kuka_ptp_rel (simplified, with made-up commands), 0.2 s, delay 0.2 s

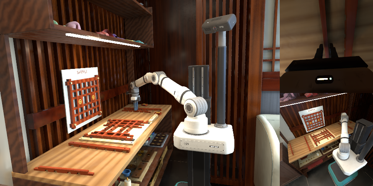R joints 126 60 48 0 71 -34, -370 -590 18, 0 0 -100, -100 3 0, 22. Torso joints 401. Base. Camera 1335 142 455, -92 -37 -15, -37 93 -5

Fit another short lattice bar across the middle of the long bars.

PTP_REL {A1 0.00, A2 0.05, A3 -0.03, A4 0.00, A5 -0.02, A6 0.00}
